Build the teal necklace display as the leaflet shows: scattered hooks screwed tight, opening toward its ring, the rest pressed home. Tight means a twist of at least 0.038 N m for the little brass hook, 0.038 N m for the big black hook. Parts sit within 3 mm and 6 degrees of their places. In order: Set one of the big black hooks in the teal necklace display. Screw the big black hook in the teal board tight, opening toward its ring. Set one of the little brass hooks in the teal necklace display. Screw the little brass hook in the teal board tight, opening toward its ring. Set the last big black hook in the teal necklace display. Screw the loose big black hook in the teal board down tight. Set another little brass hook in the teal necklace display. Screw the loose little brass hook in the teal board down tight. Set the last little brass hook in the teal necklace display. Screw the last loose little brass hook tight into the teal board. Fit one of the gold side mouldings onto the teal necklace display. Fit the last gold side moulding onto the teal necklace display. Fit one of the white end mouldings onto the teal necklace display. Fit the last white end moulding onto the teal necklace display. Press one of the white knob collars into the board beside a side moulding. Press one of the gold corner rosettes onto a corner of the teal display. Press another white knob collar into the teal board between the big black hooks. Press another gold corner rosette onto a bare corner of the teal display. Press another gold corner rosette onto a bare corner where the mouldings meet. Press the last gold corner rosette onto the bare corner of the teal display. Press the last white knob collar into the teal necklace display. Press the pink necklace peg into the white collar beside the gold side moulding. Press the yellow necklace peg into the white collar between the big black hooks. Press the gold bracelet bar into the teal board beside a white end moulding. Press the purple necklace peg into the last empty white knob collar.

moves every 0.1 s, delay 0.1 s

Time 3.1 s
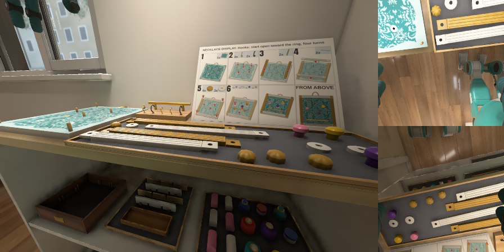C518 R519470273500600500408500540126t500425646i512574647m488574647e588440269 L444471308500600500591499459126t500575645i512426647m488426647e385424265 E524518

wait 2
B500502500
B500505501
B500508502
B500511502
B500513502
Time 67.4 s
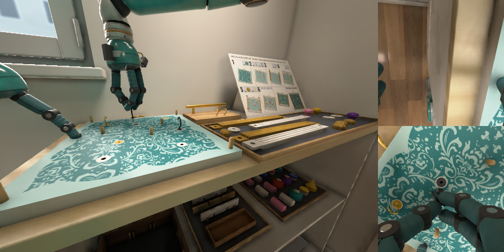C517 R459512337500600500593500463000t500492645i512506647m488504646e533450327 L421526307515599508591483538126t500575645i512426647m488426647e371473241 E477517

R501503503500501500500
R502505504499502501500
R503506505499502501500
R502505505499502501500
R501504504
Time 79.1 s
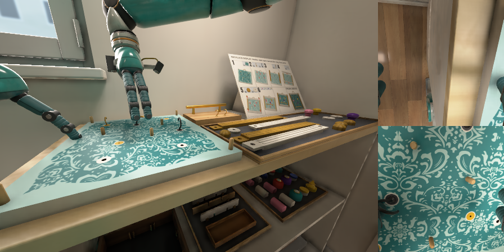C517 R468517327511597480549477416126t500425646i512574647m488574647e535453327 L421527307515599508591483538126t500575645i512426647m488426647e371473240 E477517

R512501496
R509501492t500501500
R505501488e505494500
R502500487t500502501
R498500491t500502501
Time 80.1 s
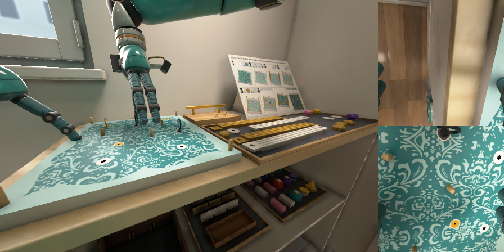C517 R475516322512597481549477416126t500426646i512574647m488574647e542450329 L424526306515599508590483540126t500575645i512426647m488426647e375472238 E477517

hold
Rt500498499
hold
Rt500497499
hold
R500500502t500497499
R504498505t500497498
R503491508t500497498
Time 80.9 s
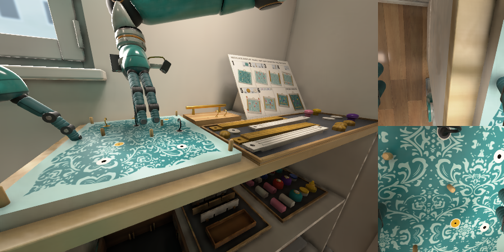C517 R475516322512597480549477416126t500426646i512574647m488574647e542450329 L424526306515599508590483540126t500575645i512426647m488426647e375472238 E477517

R500484510t500499499 Lt500485505
R497484510t500500501
R497489509t500501501
hold
hold
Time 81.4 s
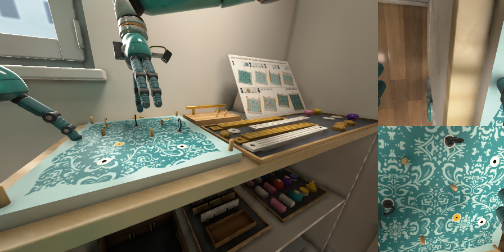C517 R475509326511597480550477416126t500424645i512574647m488574647e542447329 L424526306515599508590483540126t500575645i512426647m488426647e375472238 E477517

R500501501
hold
R501501503t500504500i500496500m500496500
R506501507500498500500t500512500i500488500m500488500
R512501511501495500500t500512500m500488500
R517500514502493501500t500510500i500489500m500489500
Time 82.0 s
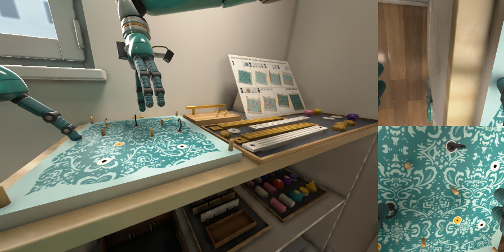C517 R477509328512597481552478418117t500432646i512566647m488566647e543447329 L424526306515599508590483540126t500575645i512426647m488426647e375472238 E477517

R521500518502492502500t500507500i500489500m500489500
R522501519502492502500t500506500i500489500m500489500
R523501519502492501500t500506500i500489500m500489500
R523501519502491501500t500506500i500489500m500489500
R522501519502491502500t500507500i500489500m500489500 Lt500485506
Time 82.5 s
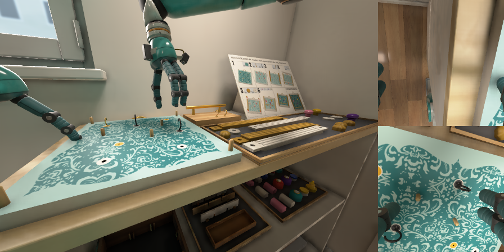C517 R489509337511598487564483426090t500443646i512550647m488550647e554447330 L424526306515599508590483540126t500575645i512426647m488426647e375472238 E477517

R522501519502492502500t500508500i500489500m500489500
R523501519502492502500t500509500i500489500m500488500
R523501519502492502500t500509500i500488500m500488500
R523501519502492502500t500509500i500488500m500488500
R523500519502491502500t500508500i500487500m500488500 Lt500485505
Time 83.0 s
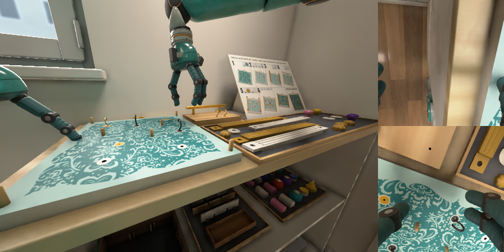C517 R500509346509599492575488435065t500454646i512536647m488535647e566448329 L424526306515599508590483540126t500576646i512426647m488426647e375472238 E477517

R523501518502491501500t500510500i500487500m500487500
R523501519502492501500t500512500i500487500m500487500e518498495
R522501519501492502500t500512499i500494499m500494499e519498494
R522500519501492503500t500513499i500494499m500494499
R523501519501492503500t500513500i500496500 Lt500486505
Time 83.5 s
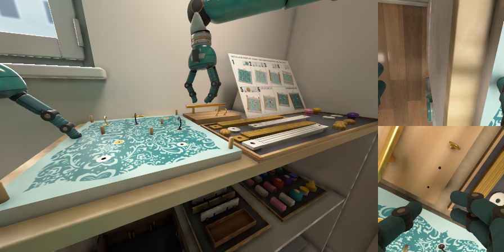C517 R512509356505600497585494448031t500471646i512518647m488518647e575448325 L421526307515599508591483538126t500576646i512426647m488426647e371473240 E477517

R524503519501491502500t500512500m500497500
R522503518501491502500t500508497i500492498m500493498 Lt500486504
R518504516501493502500t500503500i500499500m500499501
R514506513501495502500t500508497i500494497m500495498
R508504508501497501500t500516494i500489495m500490496
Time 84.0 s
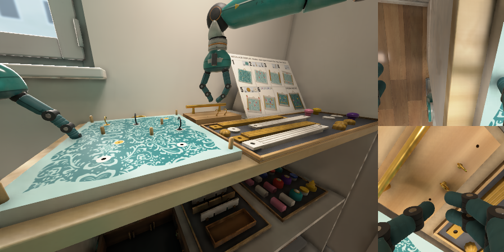C517 R523510364501600499592498460012t500484644i512512646m488512646e584450322 L421527307515599508591483538126t500576645i512426647m488426647e371473240 E477517

Rt500501500i500499500m500499500
Rt500495503i500505502m500504502
hold
R499502500
R499506498 Lt500485506
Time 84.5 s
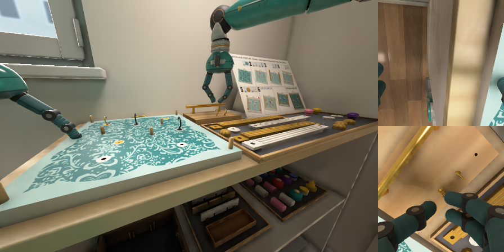C517 R525511366500600500593500462009t500486645i512512646m488512646e585450322 L421527307515599508591483538126t500576645i512426647m488426647e371473241 E477517

R500511497m500501500
R500515497m500501500
R500516498
R500514500 Lt500484505
R499511501
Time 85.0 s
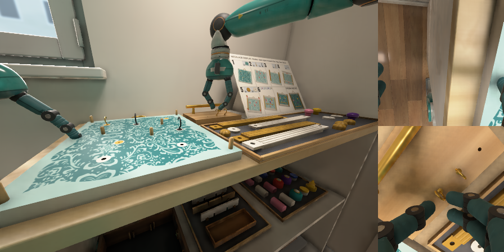C517 R525517364500600500593500462012t500485646i512514646m488514647e586452322 L421526307515599508591483538126t500576645i512426647m488426647e371473241 E477517

R499506501
hold
hold
Rt500505500i500497501m500496500
Ri500496500m500495500
Rt500506500i500495500
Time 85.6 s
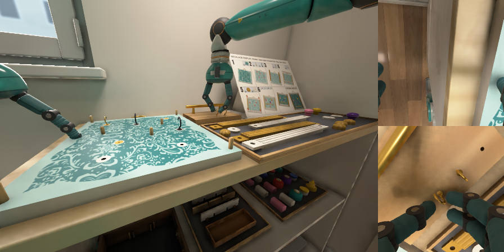C517 R525519364500600500593500462012t500485646i512514646m488514647e586453322 L421526307515599508591483538126t500575645i512426647m488426647e371473241 E477517

Rt500506500i500494500m500495500
Rt500506500i500495500m500495500
Ri500495500m500495500
Rt500502499i500498499m500498499
Rt500502498i500498499
